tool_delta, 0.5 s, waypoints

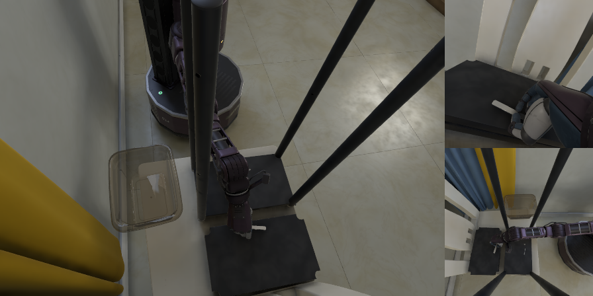R 135 732 159, 33 94 -11, -9 -9 -99, 1, tips 15 27 90, 16 45 91, 5 37 57, -8 34 51, -17 33 47. Camera 1234, 7 86 50, 100 -8 0

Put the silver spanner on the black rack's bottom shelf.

R503501493500500500499t500502499i501497500m500500499r500500500l500501500
